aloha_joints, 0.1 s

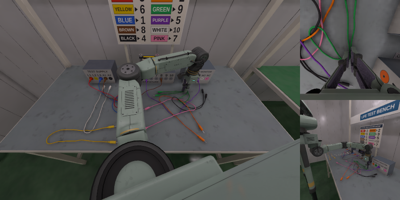R joints 2 93 87 88 -93 -93 9, 615 -410 20, 1 0 -100, 98 -18 1, 3. Torso joints 604. Base. Head -18 52. Camera 227 -23 526, 59 -19 -79, -31 -95 0
[0.038, 1.627, 1.518, 1.544, -1.621, -1.621, 0.163, 0.03, 0.604, 0.000, 0.000, 0.000, -0.315, 0.906]

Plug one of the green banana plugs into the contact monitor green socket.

[0.038, 1.626, 1.519, 1.545, -1.621, -1.619, 0.164, 0.00, 0.604, 0.000, 0.000, 0.000, -0.315, 0.906]
